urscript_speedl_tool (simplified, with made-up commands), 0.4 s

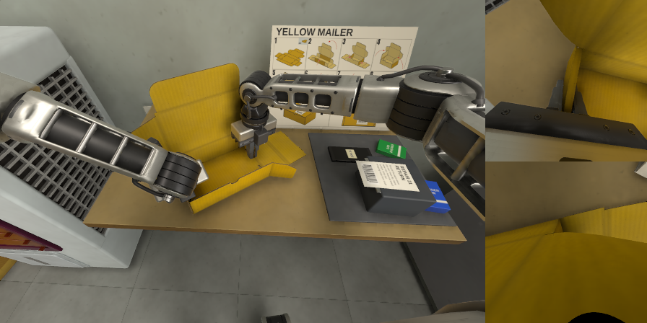R 28 434 400, -1 100 1, 86 0 50, 2. L -161 429 290, -27 83 49, 86 -2 51, 13. Base. Head -6 50. Camera 450, 0 76 65, 100 0 0

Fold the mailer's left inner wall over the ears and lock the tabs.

right: speedl(in_tool([0.013, 0.002, -0.035, 0.01, 0.03, 0.01]), a=5)
right: rq_move(255)
left: speedl(in_tool([0.048, 0.021, -0.056, -0.04, -0.05, -0.03]), a=5)
left: rq_move(197)
set_base([0.000, 0.000, 0.000])
set_head([0.00, 0.00])
